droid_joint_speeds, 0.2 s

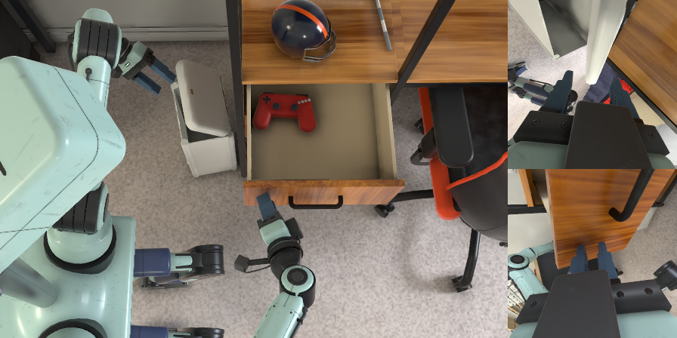R joints -1 39 39 95 18 40 -20, 320 184 680, -23 84 -50, 37 -40 -84, 20. L joints 84 41 -11 90 62 85 -48, 52 565 493, 70 -37 -61, 69 13 71, 60. Torso joints 23. Camera 293 -83 1795, 0 30 -96, 100 -1 0

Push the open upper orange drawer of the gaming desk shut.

[-0.59, 0.35, -0.21, -0.47, -0.13, -0.12, 0.32, 0.79, 0.07, -0.06, -0.03, 0.02, -0.05, 0.09, -0.02, 0.36, 0.000]
